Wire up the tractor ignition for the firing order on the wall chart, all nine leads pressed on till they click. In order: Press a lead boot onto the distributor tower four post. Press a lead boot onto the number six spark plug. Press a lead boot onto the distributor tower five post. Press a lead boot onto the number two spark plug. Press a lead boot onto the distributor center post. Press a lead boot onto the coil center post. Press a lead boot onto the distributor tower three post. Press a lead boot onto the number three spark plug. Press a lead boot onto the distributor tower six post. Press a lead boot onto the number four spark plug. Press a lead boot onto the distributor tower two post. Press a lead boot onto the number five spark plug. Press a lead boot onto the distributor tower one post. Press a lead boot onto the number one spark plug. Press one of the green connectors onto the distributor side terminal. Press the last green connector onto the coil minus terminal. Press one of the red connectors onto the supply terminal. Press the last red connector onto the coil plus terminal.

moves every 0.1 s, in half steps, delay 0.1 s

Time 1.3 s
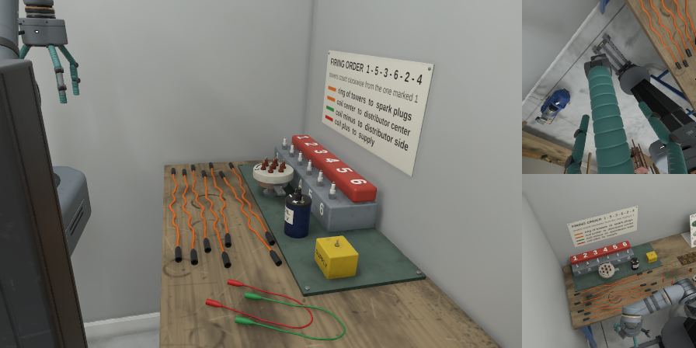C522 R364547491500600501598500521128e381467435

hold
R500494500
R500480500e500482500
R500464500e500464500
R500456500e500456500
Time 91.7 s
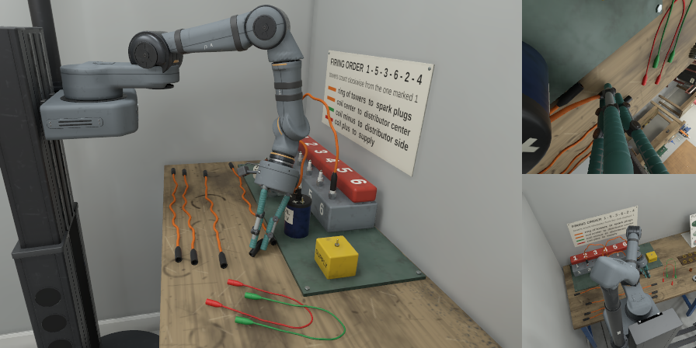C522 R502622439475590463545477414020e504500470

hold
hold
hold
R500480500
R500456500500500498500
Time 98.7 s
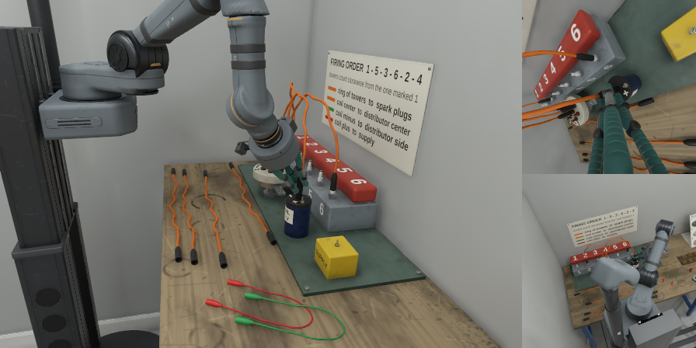C522 R527591461541575551545532417020e486478429

R502534504
R506528503
R507526505
hold
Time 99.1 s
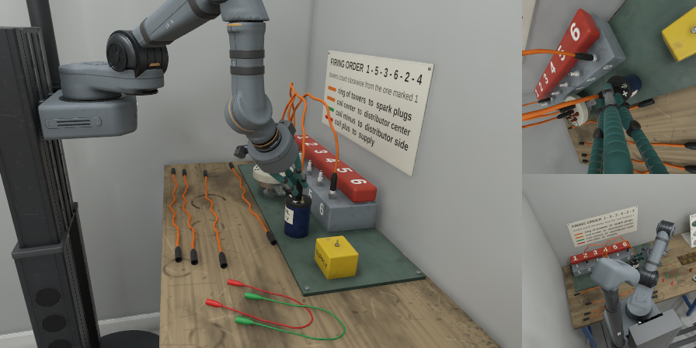C522 R527592461542574552546533417020e486480428

R505520505495502507500
R502516502
R502510500
R500504500
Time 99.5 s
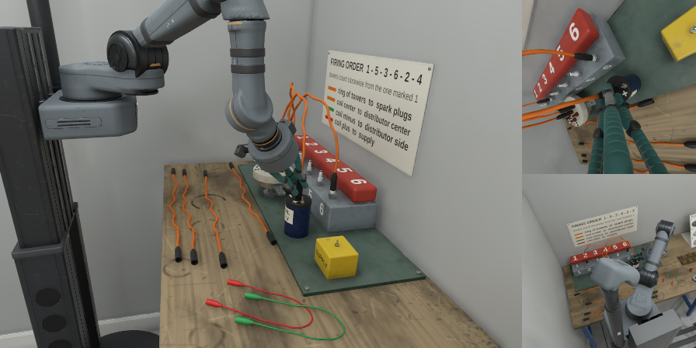C522 R527592461541575551545532417020e486479428

hold
R500504500
hold
hold
R502510502
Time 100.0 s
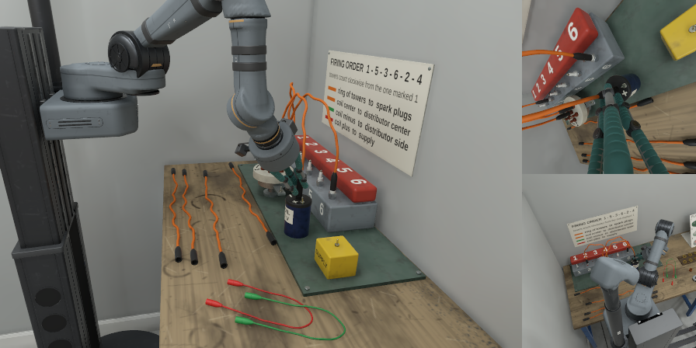C522 R527592461540576551544532416020e486478429

R503518506
R503526506
R501532506
R502534504
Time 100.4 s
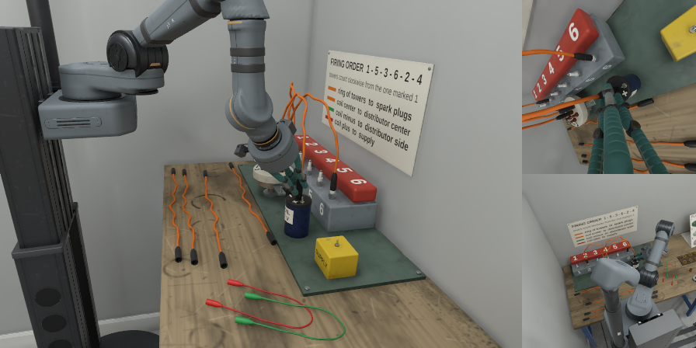C522 R527592461542575551545532417020e486480428

R504532503
R505528505
R505526507
R503520506
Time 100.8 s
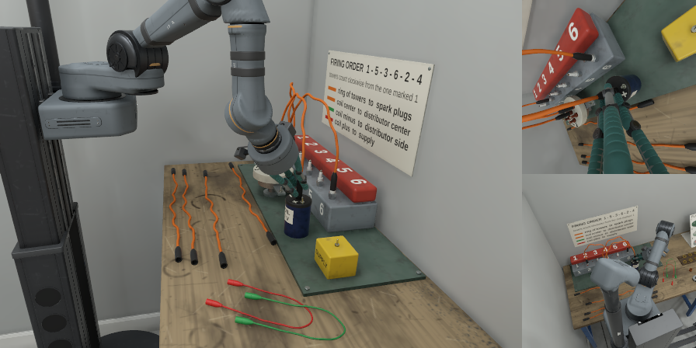C522 R527593461542575552545532417021e487481428

R500516502
R500510500
R498504500
hold
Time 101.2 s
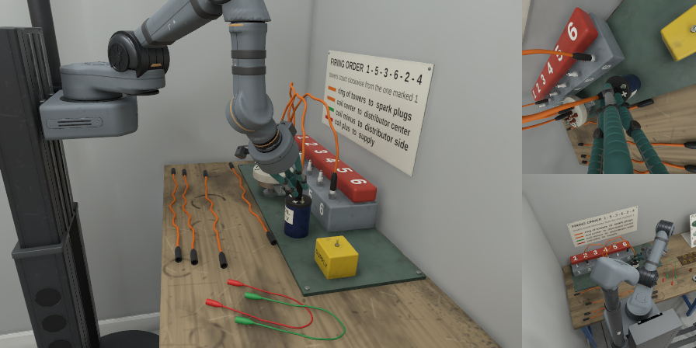C522 R527593461541576551545532416020e486480428

R498504500
hold
hold
R498504500500500502510
R498504500500500502509
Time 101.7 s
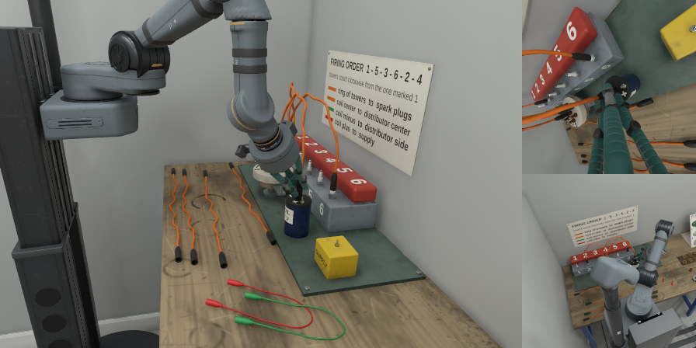C522 R527593461541576550544532416020e486479429

hold
hold
R495490493
R488474481
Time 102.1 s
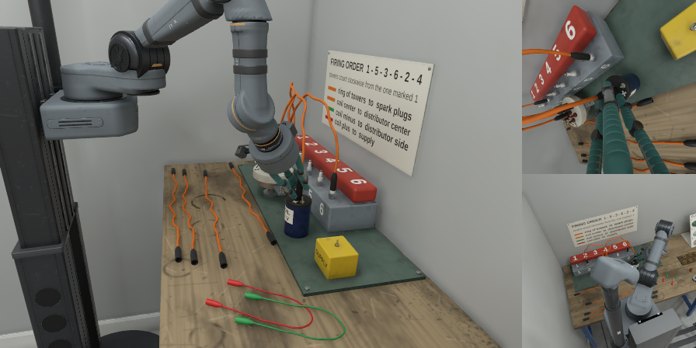C522 R526594461540576551544532416030e487480429

R473460475496508502500
R457454479491520509500
R447458492488528516500
R438468508488530518500
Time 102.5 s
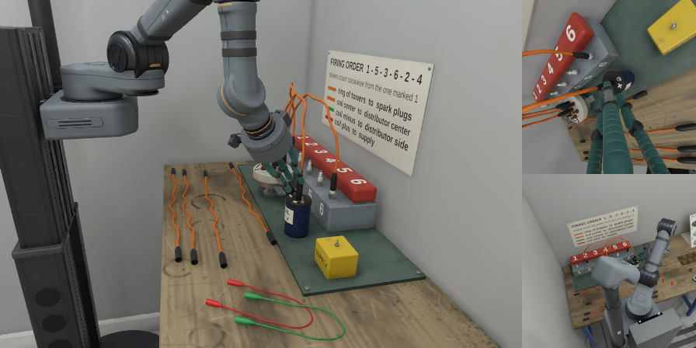C522 R521586456541579545537531412030e479470429

R447482515490526515514
R465496514494518513500e481476555
R477504513495512511500e487492554
R480506517495512509500e488494548
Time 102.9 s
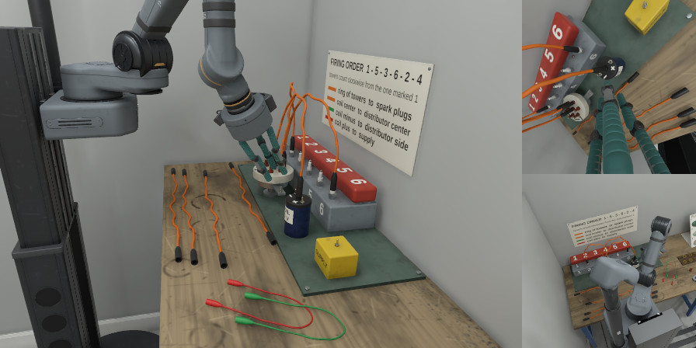C522 R511581458540586532518527405036e472460440

R480504517497510508500e489494540
R481502510497510506500e487496540
R477504513495514509500e486494546
R467508528494522515500e484492564
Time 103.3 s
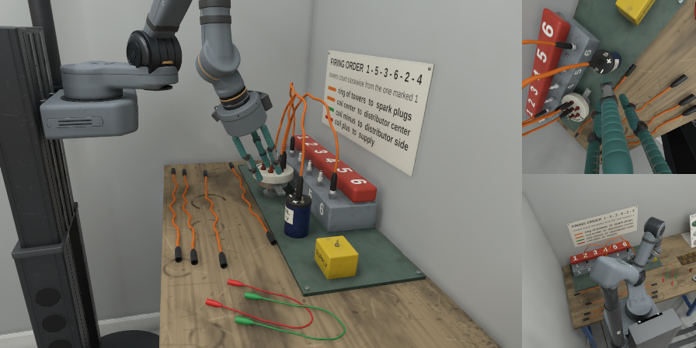C522 R507582460538588527509525404044e469459449

R460510537495528521500e480492583
R457510542495530523500e480492585
R458512537495532523500
R460514535495534523500
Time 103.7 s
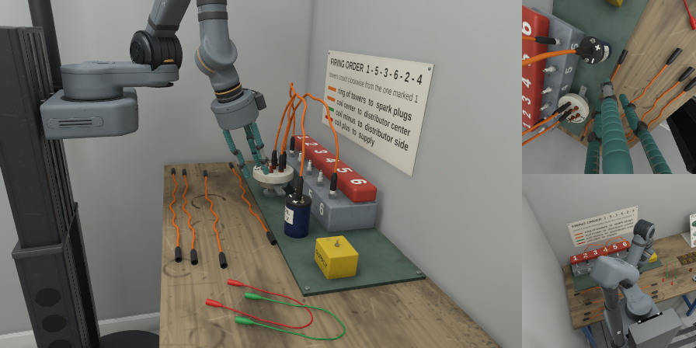C522 R499583467530594516487521403044e465457464

R466514532496532521500
R466512534498532520500
R466512536500532520500
R468512534502534520500
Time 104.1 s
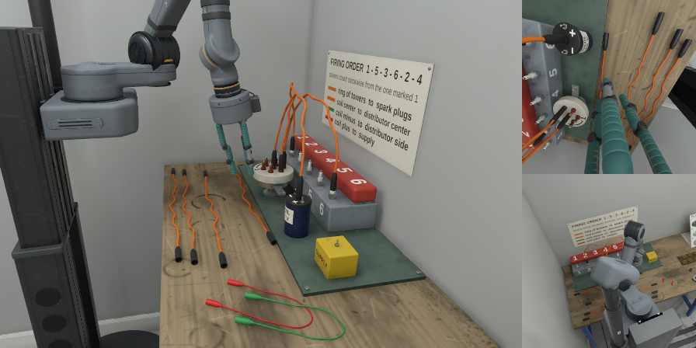C522 R491586475519598508461515409044e464457476

R471512530502534520500
R475512527502532518500
R477512525502530516500
R475512527504530518500
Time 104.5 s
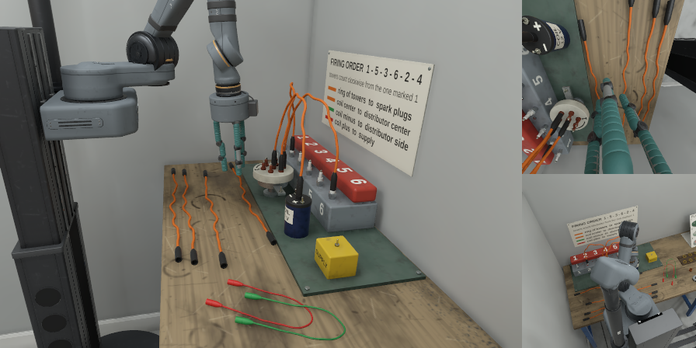C522 R485588481508599506441510420044e467458482

R479510523506526515500
R489506511
R496502502502506502500
R498500500500502500500
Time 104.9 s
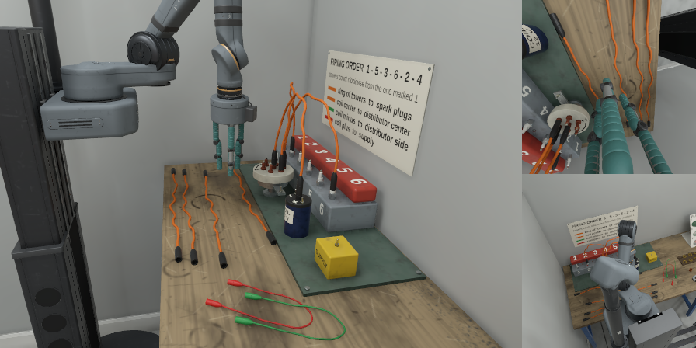C522 R481591486499600508426505433044e471459483

hold
R502500500
R502500500
hold
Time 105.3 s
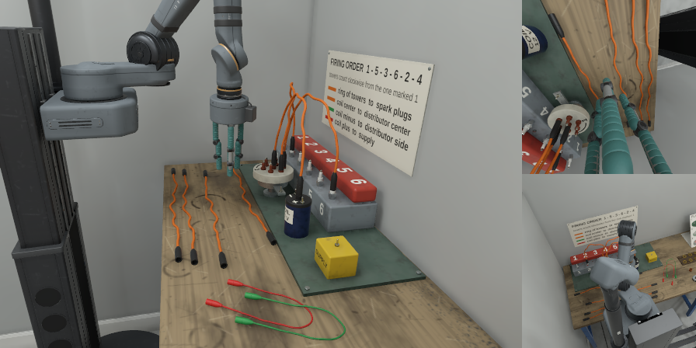C522 R481591486499600508425505434044e471459483

hold
R504500500
R508500499500500498500
R514502498498502498500
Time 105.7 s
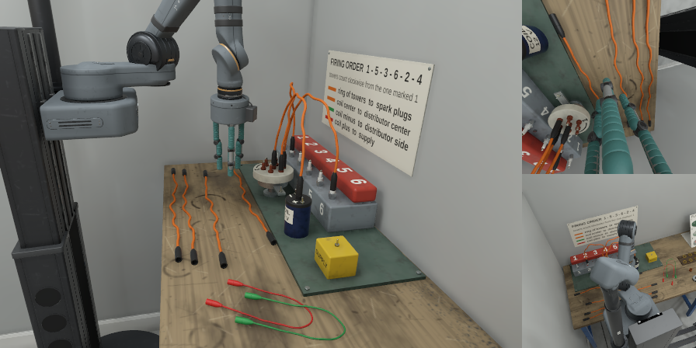C522 R481591486499600508425505434044e471459483

R516502498498502496500
R520500496498502496500
R523500493496502497500
R527500491495504495500
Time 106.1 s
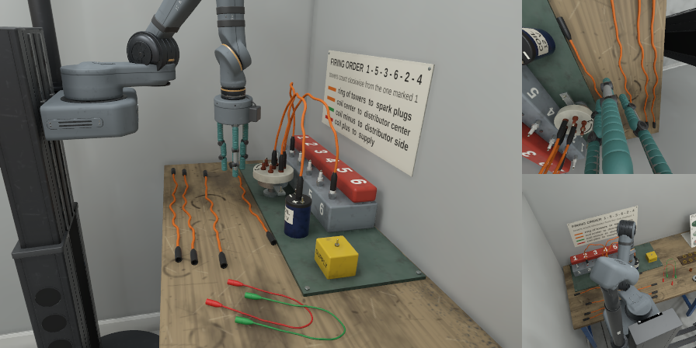C522 R485591485501600506424505435044e472460484

R529502490495504495500e512500501
R527500491493504495500e520500500
R529500488493504495500
R529500486493504495500
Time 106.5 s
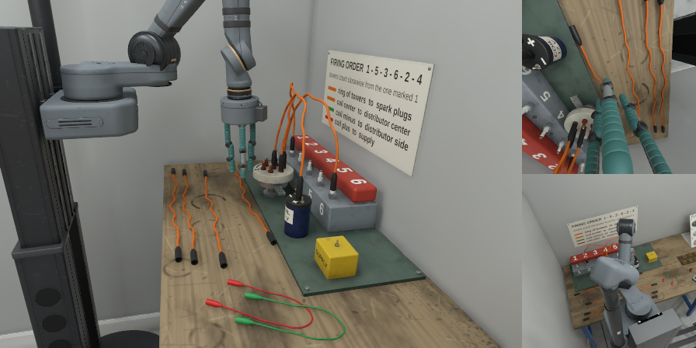C522 R490591484505600503423505436044e475460484

R527500487492506497500
R522500485490506499500
R520500481490506499500
R516500482490506499500e507502507
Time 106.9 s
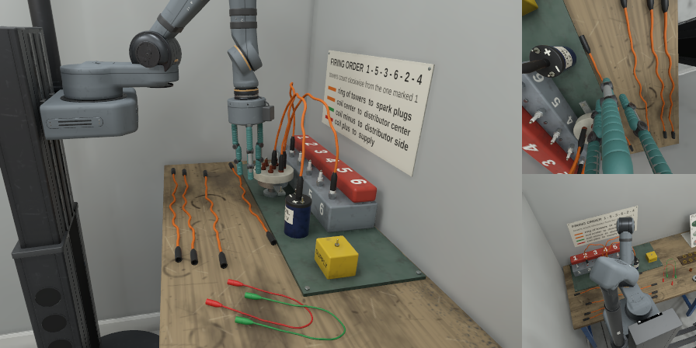C522 R496591480507600495420502440044e479460484

R508498485490508501500e505504507
R501498490491508505500
R493500489491508507500
R487500490493508509500
